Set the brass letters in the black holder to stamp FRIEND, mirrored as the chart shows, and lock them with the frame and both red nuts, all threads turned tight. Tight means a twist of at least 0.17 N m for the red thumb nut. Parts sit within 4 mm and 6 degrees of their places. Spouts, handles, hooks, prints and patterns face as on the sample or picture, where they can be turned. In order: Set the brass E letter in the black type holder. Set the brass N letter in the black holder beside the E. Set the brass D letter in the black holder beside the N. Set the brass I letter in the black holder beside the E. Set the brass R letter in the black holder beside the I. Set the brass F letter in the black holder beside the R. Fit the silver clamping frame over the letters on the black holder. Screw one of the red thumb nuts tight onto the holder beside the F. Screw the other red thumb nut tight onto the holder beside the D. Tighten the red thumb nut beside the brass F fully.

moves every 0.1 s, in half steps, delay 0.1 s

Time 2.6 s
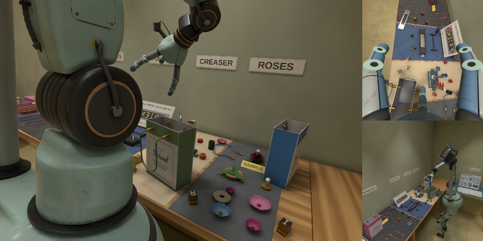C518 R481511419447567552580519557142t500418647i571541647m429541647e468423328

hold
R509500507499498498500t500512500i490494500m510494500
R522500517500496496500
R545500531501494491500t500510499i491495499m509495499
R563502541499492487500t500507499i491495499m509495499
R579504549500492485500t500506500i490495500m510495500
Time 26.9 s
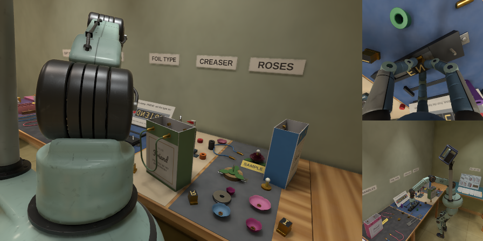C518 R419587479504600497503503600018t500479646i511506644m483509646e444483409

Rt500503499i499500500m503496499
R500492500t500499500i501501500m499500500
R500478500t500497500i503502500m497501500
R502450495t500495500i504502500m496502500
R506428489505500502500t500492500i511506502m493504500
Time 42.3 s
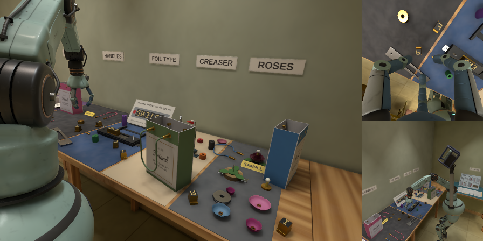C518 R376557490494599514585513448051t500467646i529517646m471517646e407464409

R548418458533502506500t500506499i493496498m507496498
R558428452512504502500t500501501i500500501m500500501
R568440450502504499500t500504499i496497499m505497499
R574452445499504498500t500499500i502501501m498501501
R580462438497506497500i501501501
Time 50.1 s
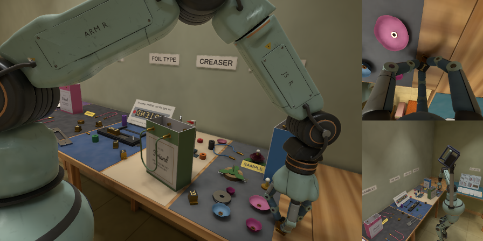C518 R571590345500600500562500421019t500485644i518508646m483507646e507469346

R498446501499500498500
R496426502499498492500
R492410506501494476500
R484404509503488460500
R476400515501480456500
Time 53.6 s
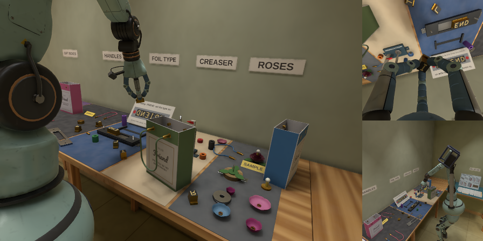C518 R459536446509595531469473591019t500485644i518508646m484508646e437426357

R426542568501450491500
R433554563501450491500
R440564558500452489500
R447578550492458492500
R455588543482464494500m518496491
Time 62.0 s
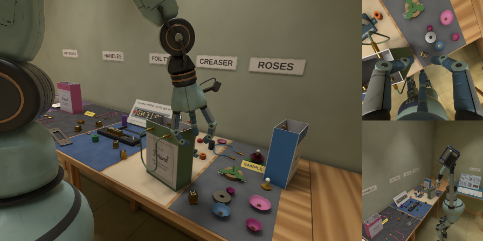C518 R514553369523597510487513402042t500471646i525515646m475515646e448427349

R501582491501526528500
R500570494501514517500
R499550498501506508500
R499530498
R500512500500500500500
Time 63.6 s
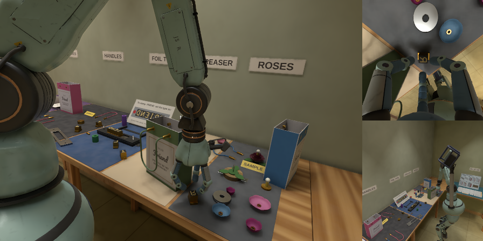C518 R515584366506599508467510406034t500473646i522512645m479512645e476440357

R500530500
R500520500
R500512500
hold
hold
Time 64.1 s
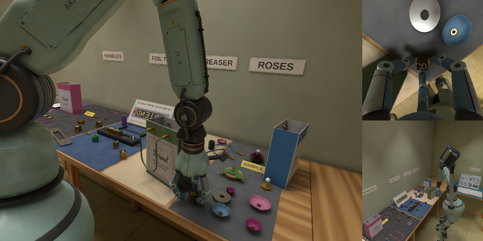C518 R515591366506599508466510406039t500472647i524514647m476514646e483446359

hold
Rt500506500i491495500m509495500
hold
Rt500506500i495497500m505498500
Rt500502499m501500499
Rt500506497i494496496m506497497
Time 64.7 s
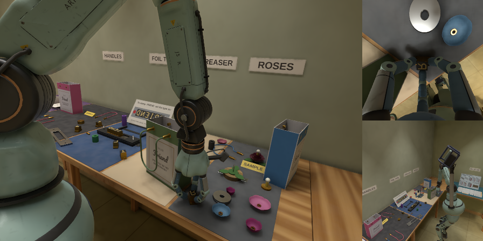C518 R515590366507599508466510406026t500477647i518511647m483510647e483446359

Rt500511495i487492493m512493494
Rt500513494i484489491m515491492
Rm511494494
Rt500508497i491491495m505497498
Ri492491495
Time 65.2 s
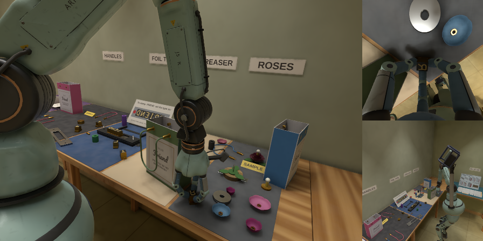C518 R515590366506599508466510406019t500480646i515511646m488507644e483446359

hold
Rm505497497
hold
R500494500
R500480500i492490495
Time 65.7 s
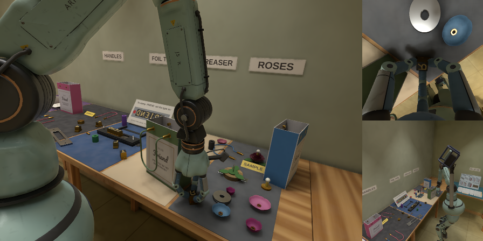C518 R515590366506599508466510406020t500479646i516511646m488507644e483446359

R500460500
R498438501
R499416503500496494500t500510495i491489494m507497496
R502402506498494486500t500512495i489488493m508496495
R503396512498488479500i488487492m510495495
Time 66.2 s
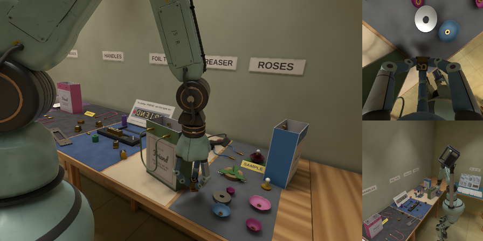C518 R515577367508599508468510406020t500479646i516510646m488507644e471437356

R505394517500482474500t500513495
R509396522501476476500m508495496
R515400531499470483500t500513494
R521406541497466488500
R528412551496464491500
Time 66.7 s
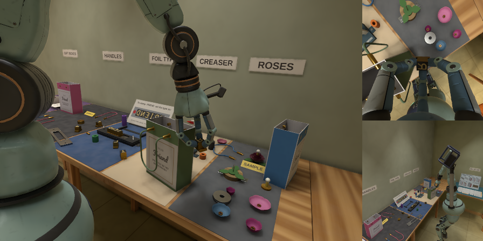C518 R517548372527596511489515402019t500479646i516509646m489507644e443425348

R533420564495464493500
R537434573494464496500
R541450583494464496500
R545466592495462493500i488486492m508495495
R547480595495462493500
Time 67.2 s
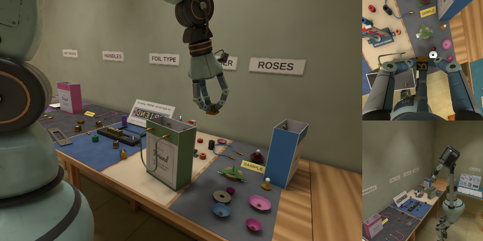C518 R526528390528595515523509403019t500479646i516510646m489507644e441425348

R547494595495464493500
R540504600495464493500
R525510602498462494500
R501514600498462494500
R470516595498462494500m507496496
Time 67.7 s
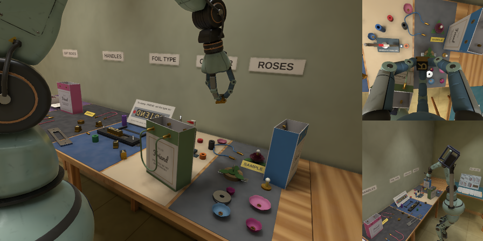C518 R537527418527594520556502417019t500479646i517509646m489507644e455431360

R443516582498464494500
R423518569498464494500
R413516556498462496500
R404516545497462497500
R401516537497462497500
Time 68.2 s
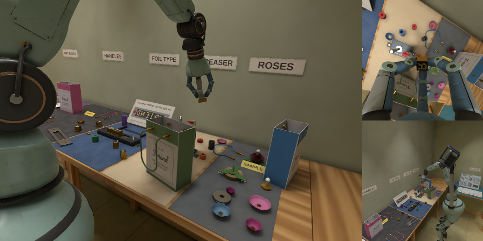C518 R521531439524594525581495442019t500479646i517509646m489507644e454433366

R398516536497462497500i487486491m506496497
R399514534497464497500
R398514532497462497500
R400514531497462497500
R401516533498462496500
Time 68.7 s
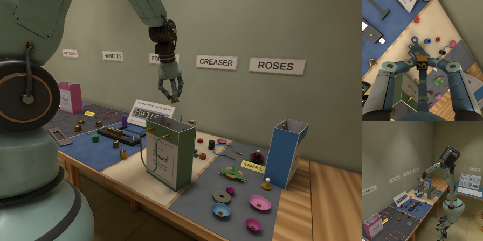C518 R493536449518594529596490474019t500479646i517509646m489507644e446431367

R401518533499462498500
R401520533497464499500
R401524533498464496500
R403532532500462496500t501513494m505496497
R407542531498462496500
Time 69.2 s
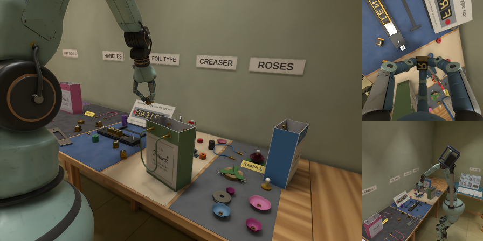C518 R463542459510594532598485513019t500479646i517509646m489507644e440432372

R412554528498464496500
R422564526495466498500
R432576524487470501500
R448584522473476507500
R464586517458482513500
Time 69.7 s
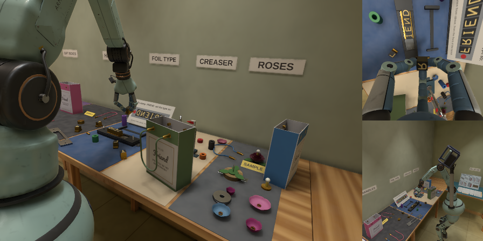C518 R442557466504596529590484541019t500479646i517509646m489507644e437438384

R479580513456488514500
R488572507468494511500
R496556502483498507500t501513494i487485491m504496498
R500538500
R502522499
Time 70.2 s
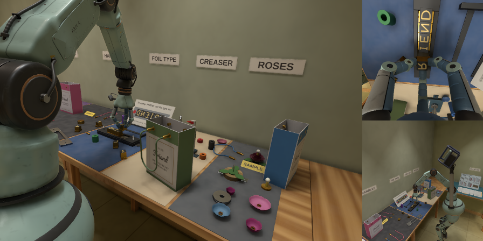C518 R436578468492600498585508551019t500479646i517509646m489507644e438457405

R500510500500500500500
R500502500
hold
hold
R500500500
R498502501499504498500
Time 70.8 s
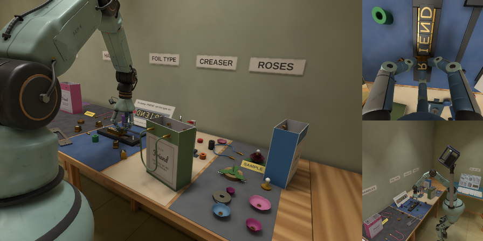C518 R436581468492600497585508551019t500479646i517509646m488507644e438459407

R497506503
R495506504502504499500
R494506502502506499500
R496506502499506498500
R498506501
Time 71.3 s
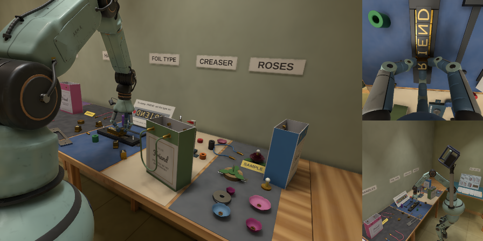C518 R435583469493600498587507548019t500479646i517509646m488507644e437460408

R498504501
R500504500
R500504500
R500506500
R500506500
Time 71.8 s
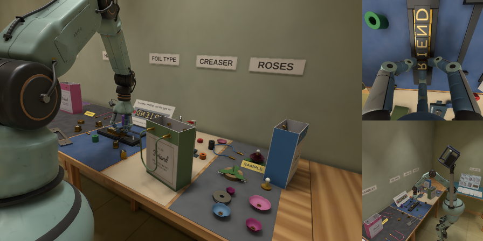C518 R435584469493600497588507547019t500479646i517509646m488507644e437461409

R500506500
R500506500
R500508500
R500508500
R500506500
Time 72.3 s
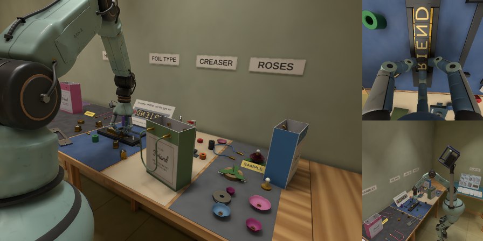C518 R435587469493600497588507547019t500479646i517509646m488507644e437462409

Rt501513494i488486492m504496497
hold
hold
R500500500
hold
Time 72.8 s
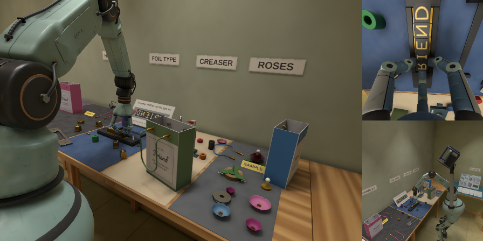C518 R435587469493600498588507547019t500479646i517509646m488507644e437462410

hold
hold
R500500500
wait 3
R500502500t501509496i491491494m503497498
Rt500503499i497497499m501499500
R500492500500502500500t500499500i501501500m499501500
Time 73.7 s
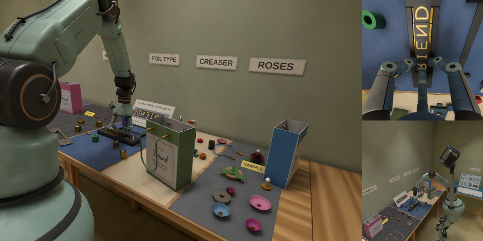C518 R435587469493600498588507547020t500479646i517509646m488506644e437462410

R498478501t500497500i503501500m497502500
R496454502t500495500i505502500m494503500
R492436506504500498500t500492500i508504500m490506501
R477432518520500496500t500495500i506504500m490506502
R459436532536502493500t500498500
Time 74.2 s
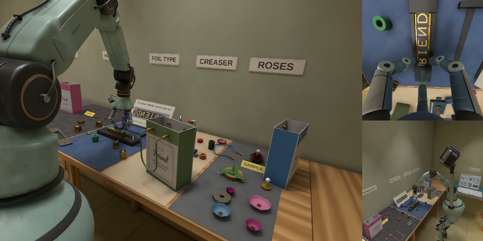C518 R434578470494600499589506546032t500472647i522512646m482510645e436457406

R442454544545502494500
R431472553546502496500m498501501
R425486560532502499500
R421494566515500505500
R423500569502500506500
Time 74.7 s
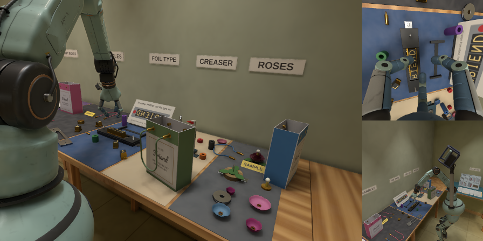C518 R416566485498594535589486543042t500470647i525515646m475514647e426450400

R425502568498500505500
R424506567494500507500
R427510563492502506500
R438516554493500505500
R452522542497500503500
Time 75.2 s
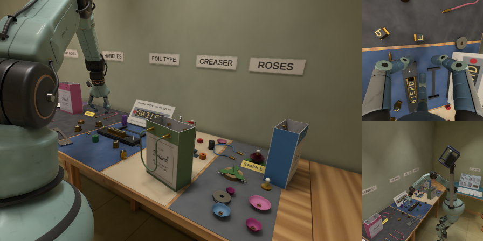C518 R396568503494595530590493543042t500470647i525515646m475514647e417466412

R471524523
R487520510500500500500
R497510503
hold
hold
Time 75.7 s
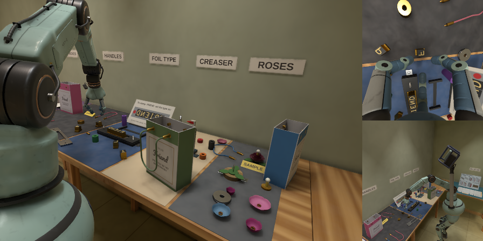C518 R390573507493596528590494543042t500470647i525515646m475514647e414471415

R500506506498500501500t500501500m501499500
R498516512494500502500t500505499i495497499m506497498
R497532519486498504500t500501500i500500501m501500500
R497546519478498505500i500500501
R497552514476496506500
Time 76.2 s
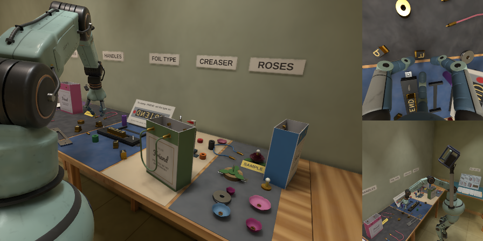C518 R390578510491597521590499544038t500473646i524514647m478513646e414483421

R498550510479496507500
R499544503
R500536500
R500522500
R500514500
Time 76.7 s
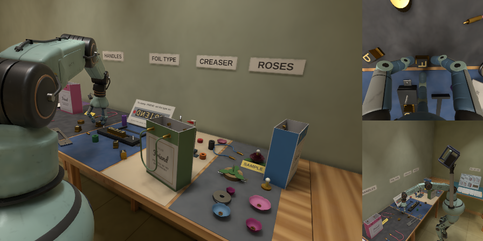C518 R389589511487599509589508545040t500472647i525514647m476514647e413498425

hold
R500502500
hold
hold
Rt500511500i495497500m504497500
hold
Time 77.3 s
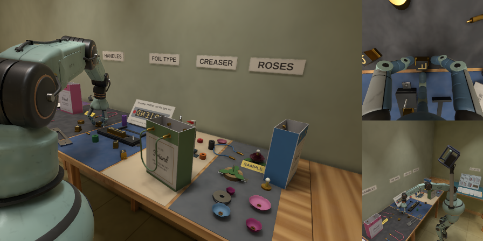C518 R389591511487599509589508545037t500474647i524513647m477514647e413499425

Rt500505500i494497500m505497500
Rt500497500i494497500m505497500
Ri499499499m505498500
Rt500507498i494496497m505497498
Rt500513495i488493493m509495494
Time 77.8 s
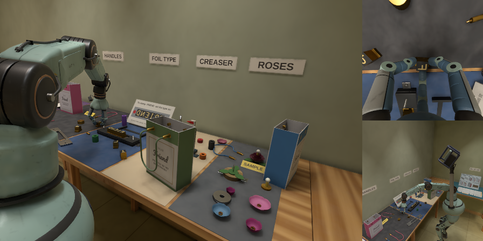C518 R389591511487599509589507545026t500477647i518511647m484510647e413499425

Rt500516494i483490491m513492492
Ri484488491
Rt500509496i490490494m505497497
Rm505498498
hold
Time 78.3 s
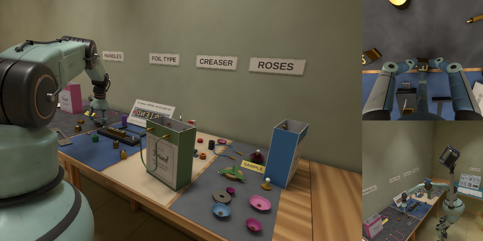C518 R389591511487599509589508545020t500481646i516512646m487508644e413499425

Ri491489494m506498497
R500492500
R500482500
R501462497
R505436496502500499500
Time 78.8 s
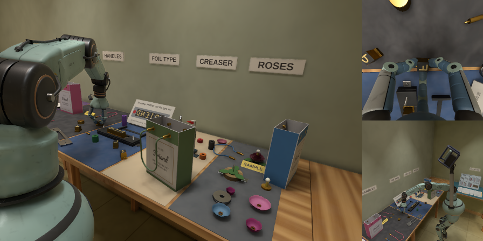C518 R389588511487599509589508545020t500481646i517512646m487508644e413498425

R514422488510500498500t500510496i490488494m506498497
R528426473524500494500t500511495i488487492m508497496
R541436459533500491500t500512495i486487492m509496496
R556452442530498489500t500513494i485486491m510496495
R570470429524498490500
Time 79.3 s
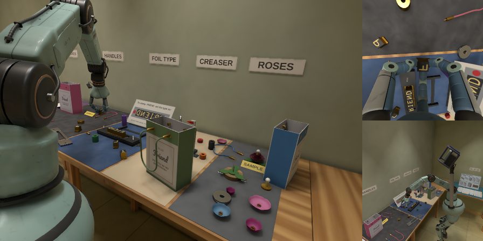C518 R397570505492596528589494545020t500481646i517511646m488508644e417470415

R576486427513496490500
R579494425503496492500
R579500426497496493500
R582502427495496493500
R582502427491496495500
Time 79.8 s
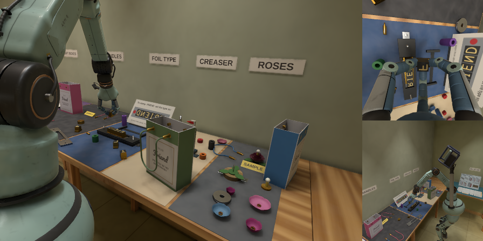C518 R418567485498593536586484548019t500481646i517511646m488508644e427450400

R581506429486496497500
R579520434474494506500i486486491m509497496
R571532442466492517500
R549546462472494516500
R528554479483496511500
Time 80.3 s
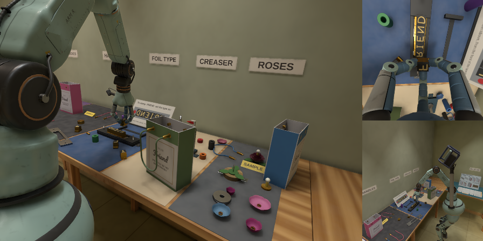C518 R439572467490598517584499554019t500481646i517511646m488508644e438447396

R511546489492498506500
R503530497
hold
R498502501
hold
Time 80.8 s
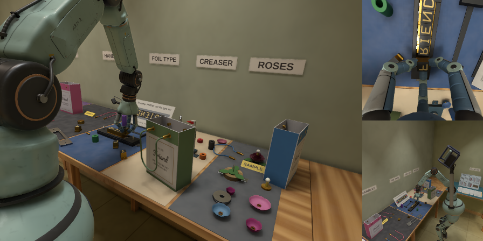C518 R441581465486598512583505555019t500481646i517511646m488508644e442453401

R500500500
Rt501514493i486487491m507497496
R498502501500504500500
R496506502500506500500
R496508502500506500500
R496508502500506500500
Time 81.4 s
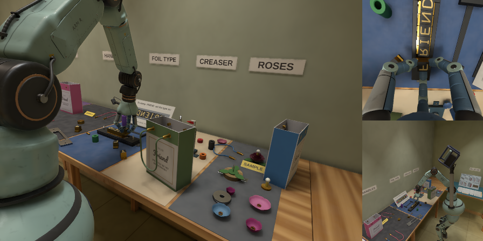C518 R440582465487598512585505553019t500482646i517511646m488509644e442454402

R496506502500504500500
R496506502500504500500
R496506502
R498504501500502500500t501514494m507497497
R500504500
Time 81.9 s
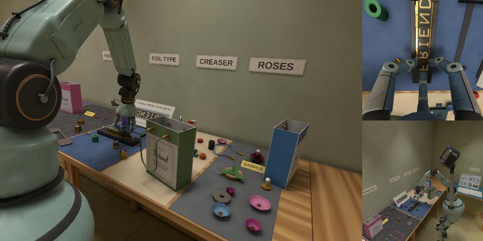C518 R439584466487598512587505550020t500482646i517512646m488509644e442455403

R500504500
R500506500
R500508500
R500508500
R500506500
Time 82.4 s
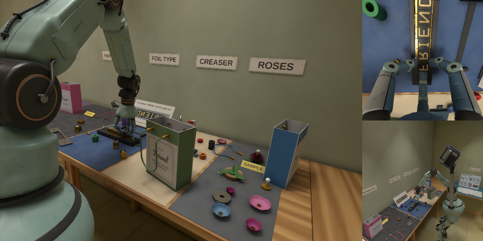C518 R439586466487598512587505549020t500482646i517512646m488509644e442456404

R500508500t501514493i486486491m506498497
R501508502
R501504502
hold
hold
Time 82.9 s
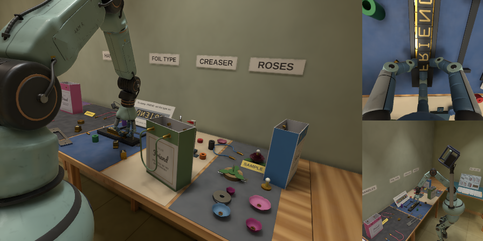C518 R439587466487598512587505549019t500482646i517512646m488509644e442457405

Rt501507497i493492496m503499499
Rt500499500i499500500m500499500
R500494500t500498500i502501500m498501500
R500484500t500496500i503502500m496502500
R500468500t500490500i509504500m490506501
R500458500t500475500i520509500m479511502
R500456500m479511502
